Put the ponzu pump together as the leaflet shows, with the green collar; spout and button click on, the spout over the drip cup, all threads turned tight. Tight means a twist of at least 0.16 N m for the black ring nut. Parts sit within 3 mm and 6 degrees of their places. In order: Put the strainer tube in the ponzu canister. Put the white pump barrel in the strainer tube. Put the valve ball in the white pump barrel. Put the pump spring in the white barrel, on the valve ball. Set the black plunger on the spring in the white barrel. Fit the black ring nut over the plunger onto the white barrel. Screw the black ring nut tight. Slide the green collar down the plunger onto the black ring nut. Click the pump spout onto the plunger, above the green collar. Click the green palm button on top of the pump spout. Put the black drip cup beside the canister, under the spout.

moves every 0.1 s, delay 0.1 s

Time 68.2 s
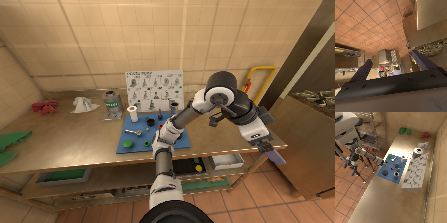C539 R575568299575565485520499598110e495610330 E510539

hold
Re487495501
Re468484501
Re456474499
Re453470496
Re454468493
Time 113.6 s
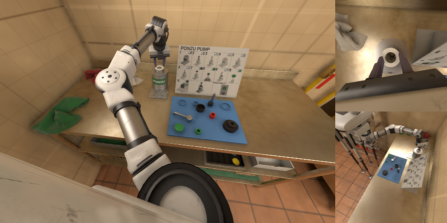C550 R488588422495595532598499518041e459554322 E516550

R544506468510510498500e472503480
R548509466511511498500e476505482
R549509465511511498500e482505486
R549509465510512498500e487505490
R548508465510512498500
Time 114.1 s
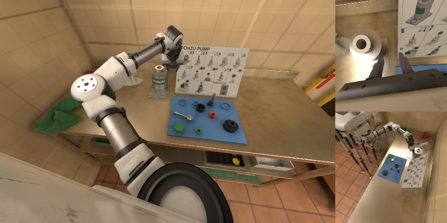C550 R510589406504587550600496499041e447554312 E516550

R548509465510511498500
R549509465510511498500
R549508465510511498500e503505504
R549508465511512498500e505505506
R549508465511512498500e510506510
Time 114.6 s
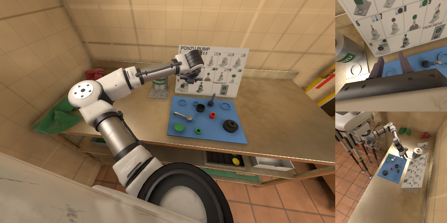C550 R537594387518575563597495477041e445558311 E516550

R548508465510511498500e513506513
R548508465510511498500
R540509472509509499500
R526513485505506499500
R513512495502503500500
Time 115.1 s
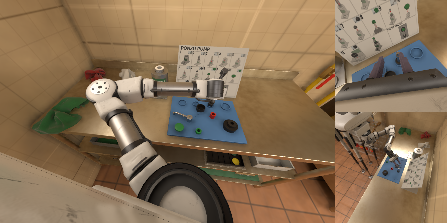C550 R562598369534561572591499458041e452561319 E516550

R504506499501501500500
hold
hold
hold
R502508506500500500491
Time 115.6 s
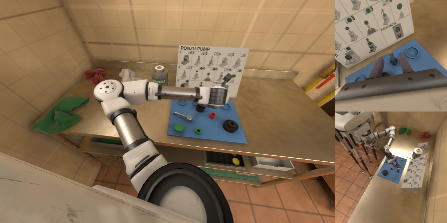C550 R566601368536559572589500455041e454564321 E516550

R504516510
R504518512
R504516511
R504513509
R504512507
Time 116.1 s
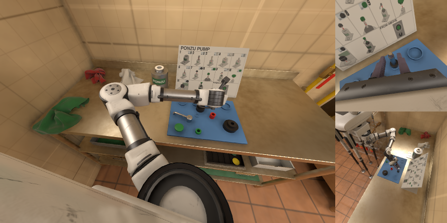C550 R567608372536559572589500455032e456568323 E516550

R502507504
hold
hold
hold
R500500500500500500479
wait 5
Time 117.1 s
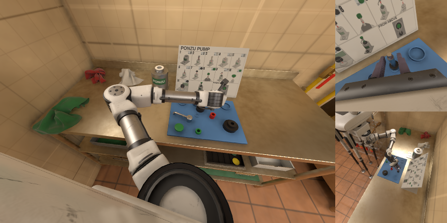C550 R568611374536559572589500455032e457570323 E516550

hold
hold
hold
hold
R500498500500500500495
R500487500
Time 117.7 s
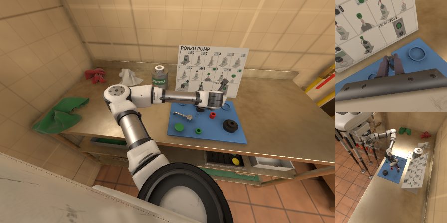C550 R568611374536559572589500455015e457570323 E516550

R497475502500499500500
R483471511500495500500
R468472521500492500500
R458475527500491500500
R454477529500491500500
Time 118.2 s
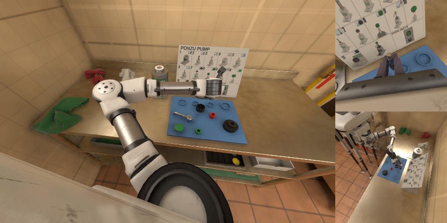C550 R559598380530559575593500463015e454563320 E516550

R454478529500491500500
R454478529500491500500
R453478529500491500500
R453477529501491500500e488490485
R453478529501490500500e491489487
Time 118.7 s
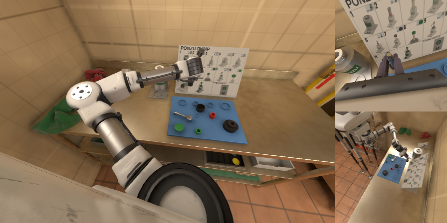C550 R533586396517560578598500479015e443558310 E516550

R454478529500490500500e493489489
R454477529500491500500
R453478528500491500500
R453478528500491501500
R454478528501491501500
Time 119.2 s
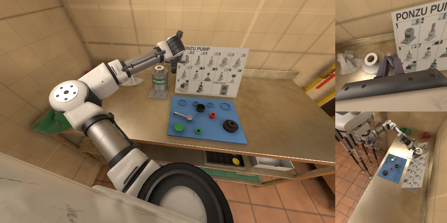C550 R507574412503560580600499496015e440554305 E516550

R455481528501490500500e503492500
R458487525500490500500
R472502517500494500500
R487515508
R495514503
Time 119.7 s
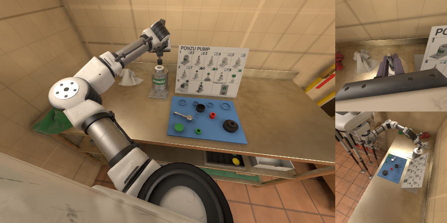C550 R487569424492560580599499510015e441552305 E516550

R499505500
hold
hold
R501505499500500501500
R501510499
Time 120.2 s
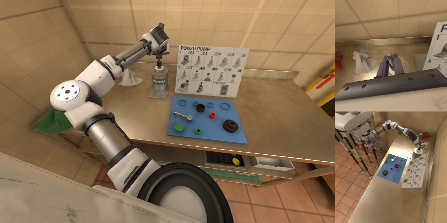C550 R487572424492559580599500511015e440554305 E516550

R501511499
R501510500
R500512500
R500515501
R499514501
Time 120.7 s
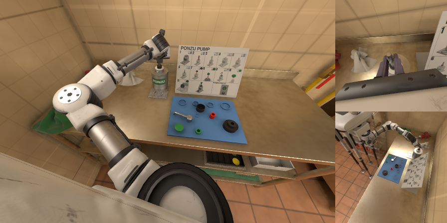C550 R487578424491559580599500511015e439556305 E516550

R500512501
R500507501
hold
hold
hold
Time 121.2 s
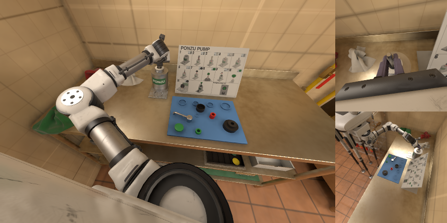C550 R487583425491559580599500511015e439559306 E516550

R500500500500500500540
R500500500500500500540
R500500500500500500540
R500500500501500500540
R500500500501500500539
R500500500500500500500
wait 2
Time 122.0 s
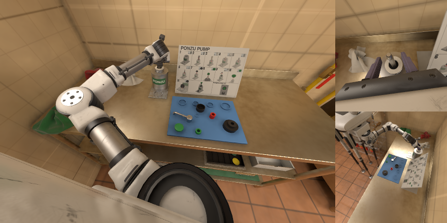C550 R487583425491559580599500511058e438559305 E516550

R500494495e499493497
R501485486499499499500e496487491
R509483474497496495500
R521489463495494491500
R531499457494492489500
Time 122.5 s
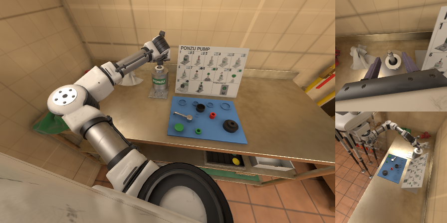C550 R488578419491561579599497513058e437555303 E516550

R537506455494491489500e502493500
R540508454493490489500e505493504
R541509453493490489500e508494507
R541510453493490489500e510497510
R540510454493489489500e513497513
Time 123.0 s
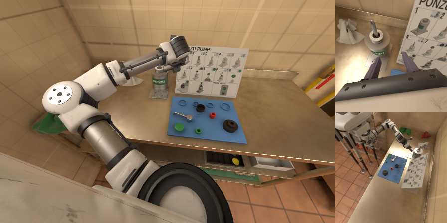C550 R508580394492571571593480530058e438552303 E516550

R540509454493489490500e516495515
R541510453492489490500e519494517
R541509453492489490500
R541509453493488491500
R541509453493488492500e529494522
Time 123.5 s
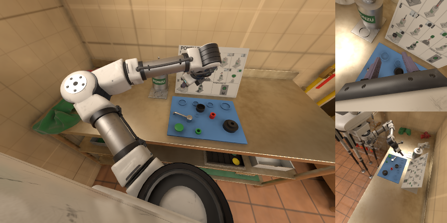C550 R530585369494580559579468552058e447550311 E516550

R540509453493488492500e532493521
R540509454493488492500e535493521
R540509454493488492500e538494521
R540509454492488492500e542494519
R540509453492487493500e545494518
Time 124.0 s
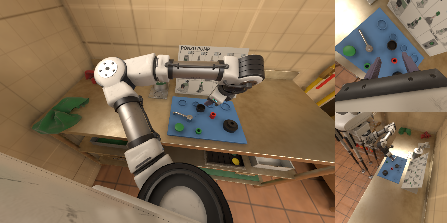C550 R552590343494588548560465572058e466546323 E516550

R540508454493487493500e548494515
R540508454493487493500e549494512
R540509454493487494500e551494509
R540509454493486494500e553496506
R540508453492486495500e553497503
